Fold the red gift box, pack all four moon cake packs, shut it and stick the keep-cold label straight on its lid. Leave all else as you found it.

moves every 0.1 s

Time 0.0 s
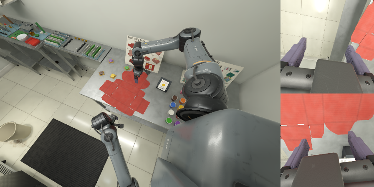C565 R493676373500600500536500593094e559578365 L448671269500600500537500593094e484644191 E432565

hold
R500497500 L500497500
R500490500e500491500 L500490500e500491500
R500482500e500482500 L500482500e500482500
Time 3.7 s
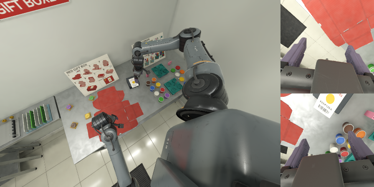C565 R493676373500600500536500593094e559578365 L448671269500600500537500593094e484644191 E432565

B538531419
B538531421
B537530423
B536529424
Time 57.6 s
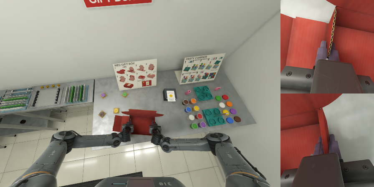C566 R528727278504582557600500493013e597631241 L471731280505584554600498493007e397631243 E500566

R500504501504500500500
R500506501507500499500
R501508501508500499508
R501510500507500499508
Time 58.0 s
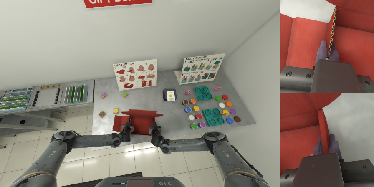C566 R528727278504579561600500493014e595632242 L471731280505584554600499493007e397631242 E500566

R501511499508500499500
R501512499507499499500
R501512498506499499508
R501513498
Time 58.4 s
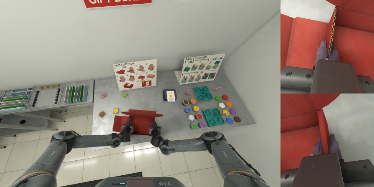C566 R528727278504577563600500493014e593633242 L471731280505584554600499493007e397631242 E500566

hold
R501514498
hold
hold
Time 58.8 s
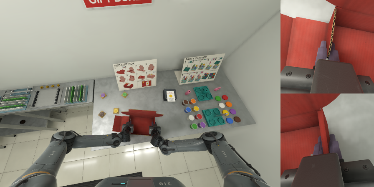C566 R528727278504577563600501493014e593633242 L471731280505584554600499493007e397631242 E500566

hold
hold
hold
hold
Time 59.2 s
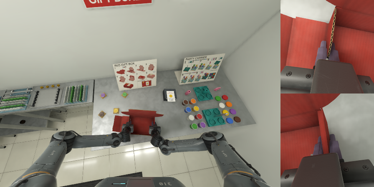C566 R528727278504577563600500493014e593633242 L471731280505584554600499493007e397631242 E500566

hold
hold
hold
hold
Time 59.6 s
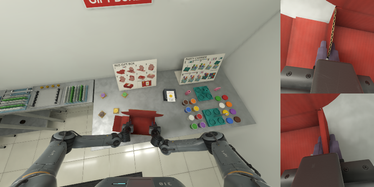C566 R528727278504578563600500493014e593633242 L471731280505584554600499493007e397631242 E500566

R501511497499499499490 L498505502
R501508497493499499500 L498502502500500500527
R501506499495499500500 L498501502
Re500498501
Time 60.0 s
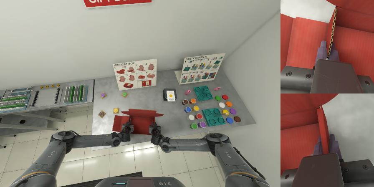C566 R528728277504582557600500493013e596632240 L471731280505584553600498493012e397631242 E500566

hold
hold
hold
L498501500
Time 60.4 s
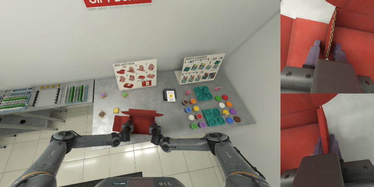C566 R528728278504582557600500494013e596632241 L471731280505584554600499493034e397631242 E500566

L499497496496500500500
L500492492490500501500
R500504500 L500486491486500501500
L500481491485501501500
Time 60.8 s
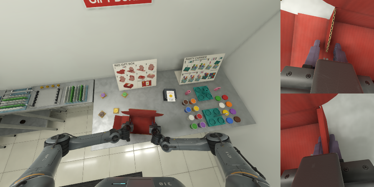C566 R528728278504582557600500494013e596632241 L471726277504592540600498493034e393631238 E500566

L499479491484501501500e496507477
L498477492486500499500e499509477
L497474495492500493500e490501481
L495471496497502488523
